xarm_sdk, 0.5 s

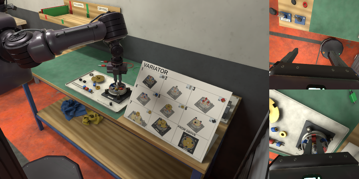R 511 -271 72, 0 -1 -100, 40 -92 0, 14. L 360 453 281, 0 0 -100, 0 -100 0, 110. Base. Camera -254 -843 661, 71 43 -56, 52 -86 0
right.set_servo_cartesian([510.8, -271.1, 71.8, 179.7, 0.2, 23.7])
right.set_gripper_position(108)
left.set_servo_cartesian([360.0, 452.6, 280.8, 179.9, 0.1, 0.0])
left.set_gripper_position(850)
base.move(0.0, 0.0, 0.0)

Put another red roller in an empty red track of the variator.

right.set_servo_cartesian([510.7, -270.3, 66.3, 179.8, 0.2, 23.7])
right.set_gripper_position(224)
left.set_servo_cartesian([360.1, 452.5, 280.5, 179.9, 0.1, 0.0])
base.move(0.0, 0.1, 0.0)
